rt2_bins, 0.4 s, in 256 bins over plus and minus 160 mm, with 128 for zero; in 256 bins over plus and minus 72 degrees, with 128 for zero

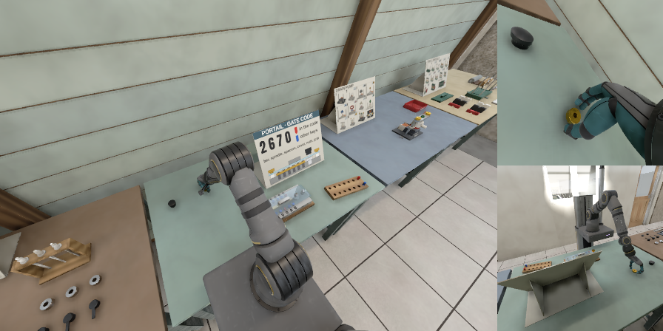R 574 55 21, 0 0 -100, 96 26 0, 39, tips 13 14 104, 20 65 106, 5 65 105. Base. Camera 9 120 762, 59 -33 -74, -49 -87 0

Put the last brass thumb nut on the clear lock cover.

0 128 128 127 128 128 128 133 128 128 128 128 128 128 128 128 128 128 128 128
